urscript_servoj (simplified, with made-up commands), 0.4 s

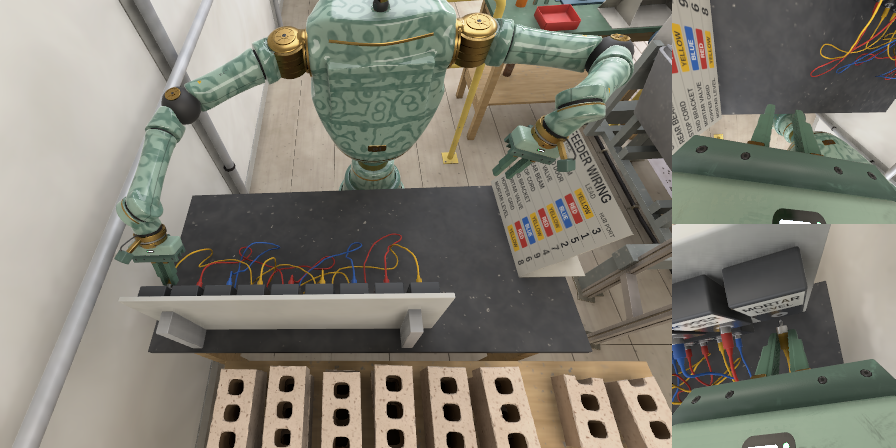R joints 86 65 -91 61 111 -59 10, 590 -564 196, 49 1 -87, -1 -100 -1, 13. L joints 89 77 -73 121 143 -106 76, 373 293 313, -1 -34 -94, -5 -94 34, 26. Torso joints 376. Base. Camera 893 -74 969, -51 -6 -86, 0 100 -7
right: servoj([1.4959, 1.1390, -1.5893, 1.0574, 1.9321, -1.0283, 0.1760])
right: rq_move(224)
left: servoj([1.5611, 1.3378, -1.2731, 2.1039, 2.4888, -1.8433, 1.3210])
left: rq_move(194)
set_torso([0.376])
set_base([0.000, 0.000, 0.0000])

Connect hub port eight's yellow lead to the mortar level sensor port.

right: servoj([1.4858, 1.0276, -1.5594, 0.8754, 1.9791, -1.0591, 0.0973])
right: rq_move(255)
left: servoj([1.5606, 1.3297, -1.2749, 2.0951, 2.4879, -1.8454, 1.3214])
set_base([0.000, 0.000, -0.0009])
